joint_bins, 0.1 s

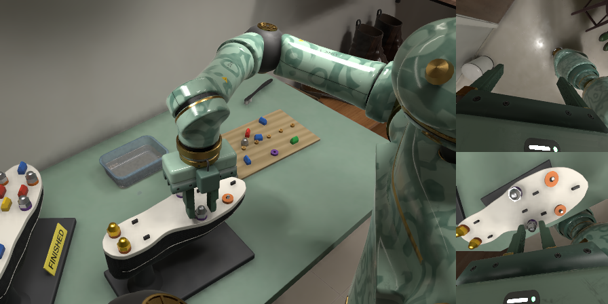R joints 104 23 -81 109 -126 121 97, 433 -53 190, -1 1 -100, -79 -62 0, 28. L joints 126 13 70 109 23 116 14, 202 580 300, 0 0 -100, 0 -100 0, 110. Torso joints 258. Base. Camera 273 466 787, 16 -74 -66, -97 -23 2

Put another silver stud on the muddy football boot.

132 136 128 132 132 129 117 66 128 128 128 128 128 128 128 255 128 128 128 128
